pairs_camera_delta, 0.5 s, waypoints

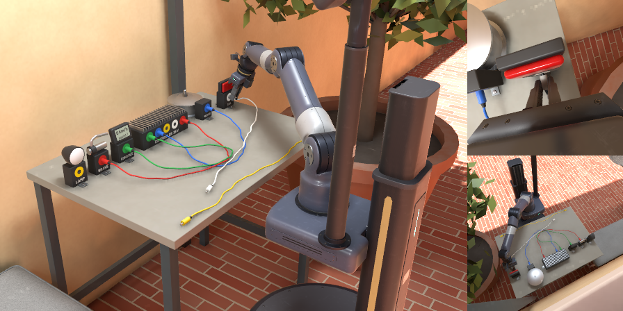R 2 -240 2252, -33 71 63, 58 -37 72, 13. Base. Camera 886, 1 -89 -46

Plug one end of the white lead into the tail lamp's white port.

position x=-11 y=-4 z=+6 rotation rx=+0.5 ry=-0.2 rz=+0.3 grip=-13 | base forward=+0 left=+0 turn_left=+0.0
